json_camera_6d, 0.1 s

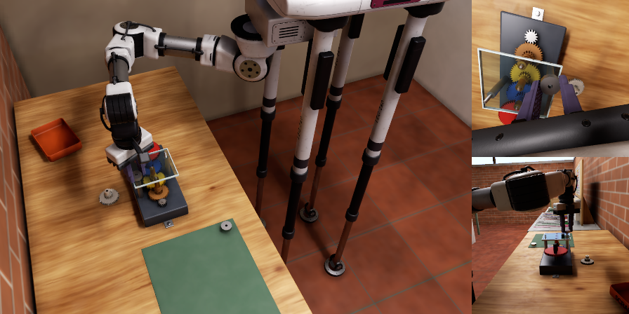R -262 44 1146, -1 69 72, -66 54 -52, 27. Base. Camera 1850, 1 -69 -73
{"arm": {"position": [-0.262, 0.044, 1.146], "rotation": [0.751, 0.484, -0.449, -0.660, 0.539, -0.523], "gripper": 0.027}, "base": [0.000, 0.000, 0.000]}

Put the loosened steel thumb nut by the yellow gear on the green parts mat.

{"arm": {"position": [-0.262, 0.043, 1.145], "rotation": [0.985, 0.130, -0.111, -0.170, 0.712, -0.681], "gripper": 0.000}, "base": [0.000, 0.000, 0.000]}
